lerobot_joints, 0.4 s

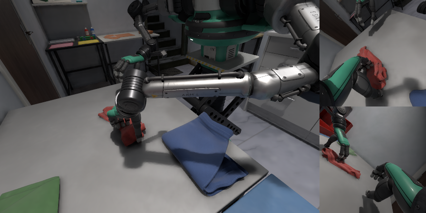R joints 88 63 -124 139 -29 -59 106, 422 -88 226, 54 22 -82, 76 31 58, 41, tips 14 19 124, 21 74 125, 4 74 125, -13 75 122, -27 77 110. L joints 59 55 -66 96 97 -59 -53, 481 162 162, 1 0 -100, -15 99 0, 79, tips 15 0 124, 21 -94 125, 4 -94 125, -13 -94 121, -28 -95 107. Torso joints 246. Base. Camera 540 515 487, -34 -75 -57, -89 45 -5
{"right_j1.pos": 87.8, "right_j2.pos": 62.8, "right_j3.pos": -124.1, "right_j4.pos": 138.9, "right_j5.pos": -29.4, "right_j6.pos": -58.8, "right_j7.pos": 106.5, "right_grip.pos": 42, "right_thumb_x.pos": 14.5, "right_thumb_y.pos": 18.7, "right_thumb_z.pos": 124.5, "right_index_x.pos": 20.8, "right_index_y.pos": 74.2, "right_index_z.pos": 125.3, "right_middle_x.pos": 4.0, "right_middle_y.pos": 74.3, "right_middle_z.pos": 125.4, "right_ring_x.pos": -12.7, "right_ring_y.pos": 75.0, "right_ring_z.pos": 121.8, "right_little_x.pos": -27.2, "right_little_y.pos": 76.6, "right_little_z.pos": 109.6, "left_j1.pos": 59.2, "left_j2.pos": 54.5, "left_j3.pos": -66.0, "left_j4.pos": 95.6, "left_j5.pos": 96.8, "left_j6.pos": -58.8, "left_j7.pos": -53.1, "left_grip.pos": 82, "left_thumb_x.pos": 15.1, "left_thumb_y.pos": -0.1, "left_thumb_z.pos": 124.4, "left_index_x.pos": 21.0, "left_index_y.pos": -93.7, "left_index_z.pos": 125.3, "left_middle_x.pos": 3.8, "left_middle_y.pos": -94.1, "left_middle_z.pos": 124.9, "left_ring_x.pos": -12.7, "left_ring_y.pos": -94.3, "left_ring_z.pos": 121.4, "left_little_x.pos": -27.7, "left_little_y.pos": -95.4, "left_little_z.pos": 106.8, "t1.pos": 246.3, "forward.pos": 0.0, "left.pos": 0.0, "turn_left.pos": 0.0}

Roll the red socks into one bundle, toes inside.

{"right_j1.pos": 87.8, "right_j2.pos": 62.8, "right_j3.pos": -124.1, "right_j4.pos": 138.9, "right_j5.pos": -29.4, "right_j6.pos": -58.8, "right_j7.pos": 106.5, "right_grip.pos": 42, "right_thumb_x.pos": 14.7, "right_thumb_y.pos": 19.0, "right_thumb_z.pos": 124.4, "right_index_x.pos": 20.8, "right_index_y.pos": 74.2, "right_index_z.pos": 125.2, "right_middle_x.pos": 4.0, "right_middle_y.pos": 74.9, "right_middle_z.pos": 125.4, "right_ring_x.pos": -12.9, "right_ring_y.pos": 75.1, "right_ring_z.pos": 121.8, "right_little_x.pos": -27.1, "right_little_y.pos": 76.7, "right_little_z.pos": 109.6, "left_j1.pos": 59.2, "left_j2.pos": 54.4, "left_j3.pos": -66.1, "left_j4.pos": 95.5, "left_j5.pos": 96.6, "left_j6.pos": -58.9, "left_j7.pos": -52.9, "left_grip.pos": 62, "left_thumb_x.pos": 15.1, "left_thumb_y.pos": -11.1, "left_thumb_z.pos": 124.4, "left_index_x.pos": 21.0, "left_index_y.pos": -82.7, "left_index_z.pos": 125.3, "left_middle_x.pos": 3.8, "left_middle_y.pos": -82.1, "left_middle_z.pos": 124.9, "left_ring_x.pos": -12.7, "left_ring_y.pos": -82.3, "left_ring_z.pos": 121.4, "left_little_x.pos": -27.7, "left_little_y.pos": -87.4, "left_little_z.pos": 108.8, "t1.pos": 246.3, "forward.pos": 0.0, "left.pos": 0.0, "turn_left.pos": 0.0}
